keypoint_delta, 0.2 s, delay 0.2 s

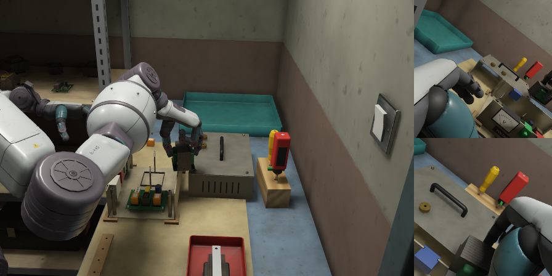R -53 576 1053, 0 100 3, 99 -1 15, 33, tips 21 22 153, 21 95 154, 9 55 80. L -394 612 1231, 56 39 -73, -80 0 -60, 105, tips 21 5 153, 30 -121 155, 6 -121 154. Base. Camera 1549, 1 45 89, 100 -3 0

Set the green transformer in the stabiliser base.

R422499557514500509485501494t503536491i505465491m500500500 L499500500t500500500m500500500 B500500500
